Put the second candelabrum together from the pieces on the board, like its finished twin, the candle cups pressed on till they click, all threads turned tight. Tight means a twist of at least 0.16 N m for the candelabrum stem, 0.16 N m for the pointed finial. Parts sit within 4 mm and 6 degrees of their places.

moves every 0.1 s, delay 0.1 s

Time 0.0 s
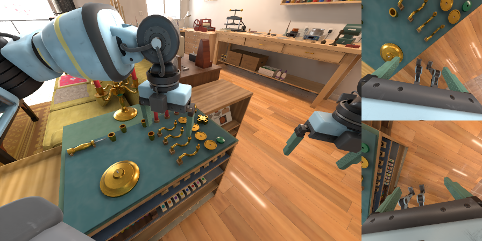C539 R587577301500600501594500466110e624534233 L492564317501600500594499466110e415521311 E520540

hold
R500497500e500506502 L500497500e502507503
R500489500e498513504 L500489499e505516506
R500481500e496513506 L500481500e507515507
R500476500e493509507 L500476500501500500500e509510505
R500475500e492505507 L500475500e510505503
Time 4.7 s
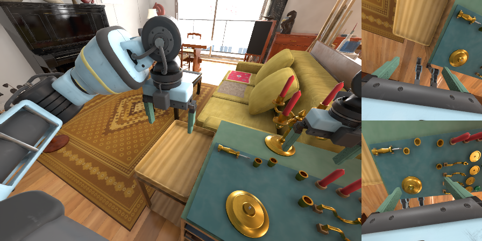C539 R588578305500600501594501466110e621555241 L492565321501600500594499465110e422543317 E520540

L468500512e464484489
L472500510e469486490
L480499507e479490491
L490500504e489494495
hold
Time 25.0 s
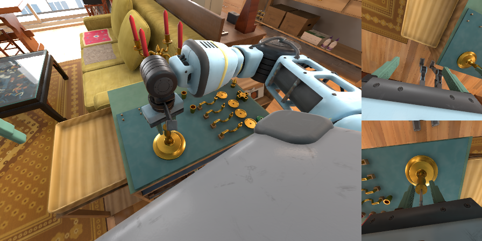C554 R487600310499600500423499436038e561549334 L408560272500600501584499554110e376529206 E468554

R500500500500445500500
R500500500500445500500e499497500
R500500500500457500500
R500500500500479500500
hold
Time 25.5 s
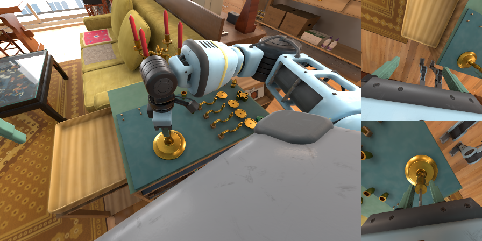C554 R487600310499600500509500400038e561548334 L408560272500600501584499554110e376529206 E468554

hold
R500500500500501500479
hold
R500500500500500500500
hold
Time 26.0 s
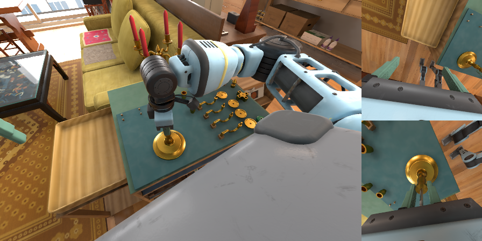C554 R487600311499600500513501401027e561548334 L408560272500600501584499554110e376529206 E468554

R500500499499512500500
R500500499499534500500
R500500498500550500500e500500500
R500500498500555500500
R500500498500555500500
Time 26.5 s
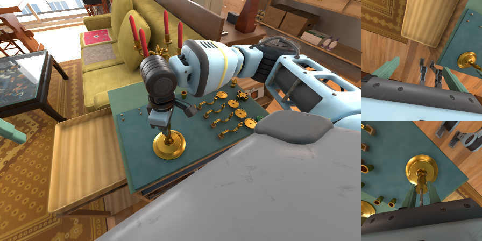C554 R487600311499600500470500405027e561549334 L408560272500600501584499554110e376529206 E468554

R500500498500555500500
R500500498500556500500e500502500
R500500498500556500500
R500500498500556500500
R500499498500555500500
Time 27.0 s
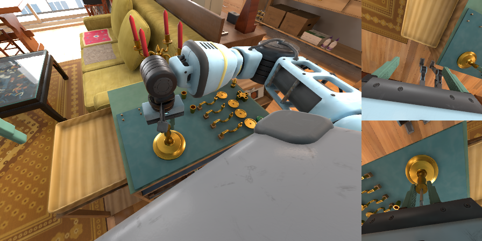C554 R487601311500600500403500477027e561550334 L408560272500600501584499554110e376530206 E468554

R500499498500555500500e500501500
R500499498500555500500
R499499498500556500500
R499499498501556500500
R499499498501556500500e499502500
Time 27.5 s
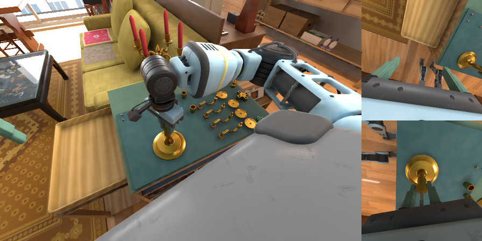C554 R487600311499600500430500572027e562552334 L408560272500600501584499554110e376529206 E468554

R499499498500556500500
R499499498500555501500
R499499498500555501500
R499499499500555500500e499502500
R499499499501556500500
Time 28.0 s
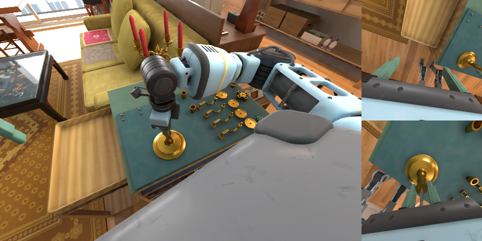C554 R487600310499600500516500599027e561555333 L408560272500600501584499554110e376529206 E468554

R499499499501556500500
R499499499501555500500
R499499499500556500500e499503499
R500499499500555500500
R500499499500555500500
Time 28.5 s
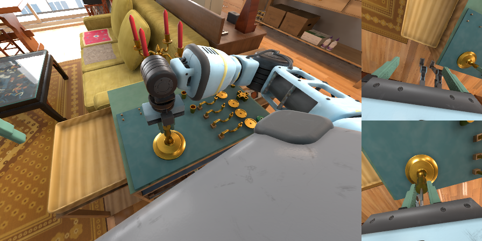C554 R487600310499600500596501527027e561557333 L408559272500600501584499554110e376529206 E468554

R500499499500556500500
R500499499500556500500e498504499
R500499499500555500500
R500499499500543500500
R500499499500521499500
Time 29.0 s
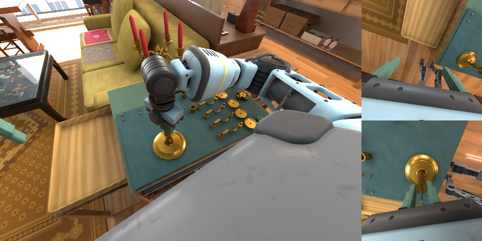C554 R487600310499600500572501431027e561560332 L408560272500600501584499554110e376529206 E468554

hold
R500499499500500500500
hold
hold
R500499499500500500511
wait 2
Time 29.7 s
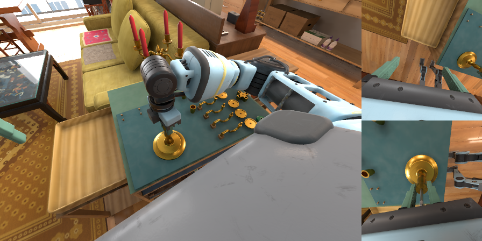C554 R487600310499600500558500418029e561560332 L408560272500600501584499554110e376529206 E468554

hold
R501500500500487500500
R501500500500465500500e502492502
R500500500500450500500
R499500500500445500500
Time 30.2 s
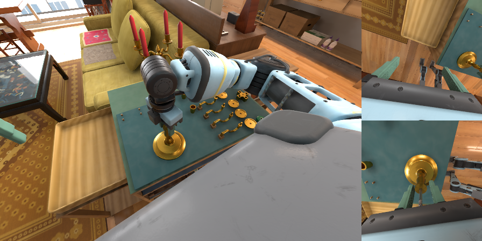C554 R487600310499600500575501434038e561559332 L408560272500600501584499554110e376529206 E468554

R500500500500445500500
R500500500500445500500
R500500500500445500500e500493501
R500500500500444499500
R500500500500444500500
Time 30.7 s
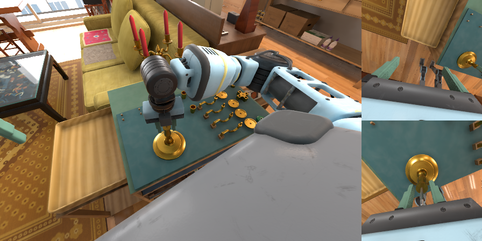C554 R487600310499600500595501530038e561557333 L408560272500600501584499554110e376529206 E468554

R500500500500445500500
R500500501500444500500e500494501
R500500500500444499500
R500500500500445500500
R500500500500445500500
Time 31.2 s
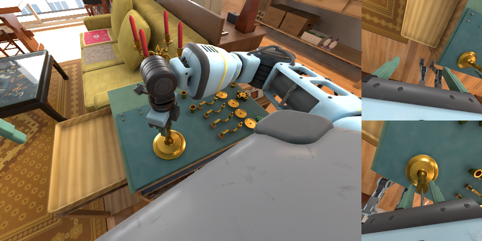C554 R487600310499600500522500598038e561554334 L408560272500600501584499554110e376529206 E468554

R500500500500445500500e500494501
R500500500500445500500
R500500500500445500500
R500500500500445500500
R500500500500445500500
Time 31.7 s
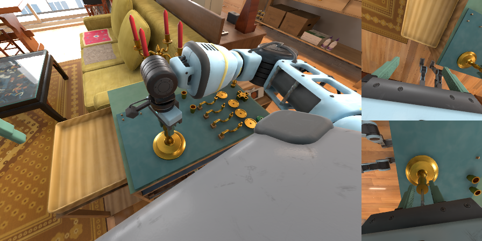C554 R487600310499600500428499569038e561552334 L408559272500600501584499554110e376529206 E468554

R500499500500444500500e501493501
R500499500500444500500
R500500501500445500500
R500501500500445500500
R500500500500445500500
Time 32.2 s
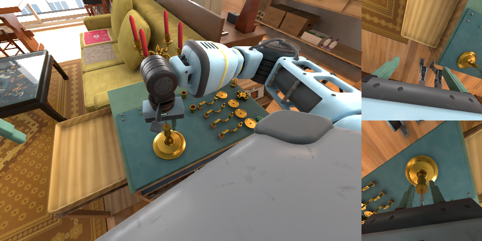C554 R487600310499600500404499473038e562550334 L408559272500600501584499554110e376529206 E468554

R500500500500445500500e501493501
R500500500500444500500
R500500500500444500500
R500500500500445500500
R500500500500458500500
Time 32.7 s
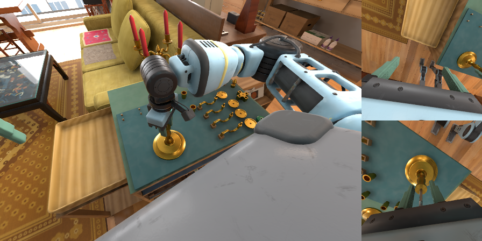C554 R487600310499600500474500403038e561548334 L408560272500600501584499554110e376529206 E468554

R500500500500479500500
R500500500500494500500
hold
R500500500500501500479
hold
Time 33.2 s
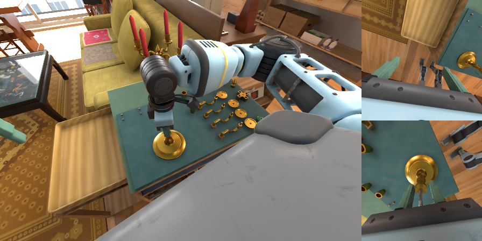C554 R487600310499600500513500401038e561548334 L408559272500600501584499554110e376529206 E468554

R500500500500500500500
hold
R500500499500512500500
R500500499500534500500e500499500
R500500499500550500500
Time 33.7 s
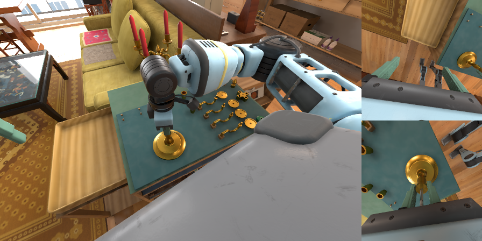C554 R487600310499600500506500400027e561548334 L408560272500600501584499554110e376529206 E468554

R500500499500556500500
R500499498500556500500
R500499498500556500500e500501500
R500499498500556500500
R500499498500556500500
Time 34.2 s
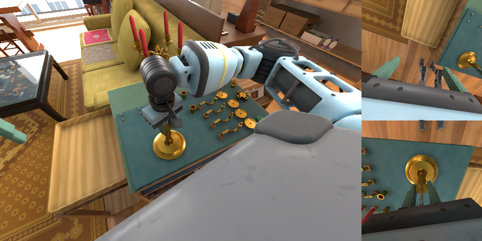C554 R487600311499600500421500439027e561550334 L408560272500600501584499554110e376529206 E468554

R500499498500557500500
R500499498500557500500e499501500
R500499498500556500500
R500499498500555500500
R499499498500556500500
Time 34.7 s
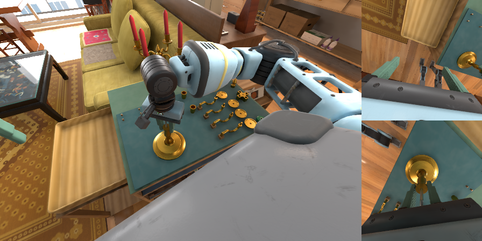C554 R487600311499600500407499538027e562551334 L408560272500600501584499554110e376529206 E468554

R499499498500557500500e500502500
R499499498500556500500
R499499498500555500500
R499499498500556500500
R499499498500556500500
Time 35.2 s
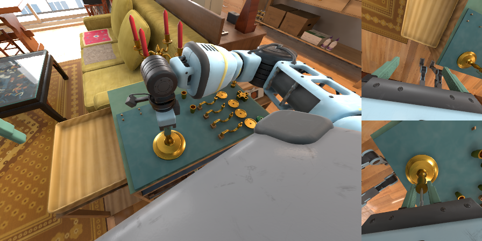C554 R487600311499600500474500597027e561553334 L408559272500600501584499554110e376529206 E468554

R499499499500557500500e500501500
R499499499500556500500
R499499499501556500500
R499499499501556500500
R499499499500556500500
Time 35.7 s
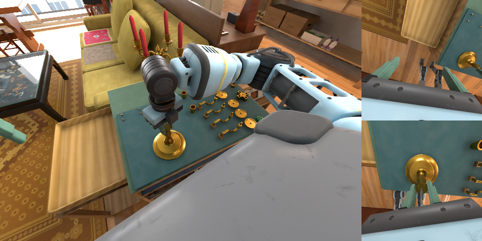C554 R487600310499600500577501563027e561555333 L408560272500600501584499554110e376529206 E468554

R500499499500556500500e499502499
R500499499500555500500
R500499499500555500500
R500499499500556500500
R500499499500555500500e499502500
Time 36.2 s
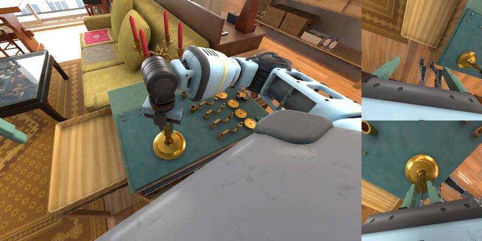C554 R487601310499600500594501466027e561559333 L408560272500600501584499554110e376530206 E468554

R500499499500543500500
R500499499500521500500
hold
hold
R500499499500500500511
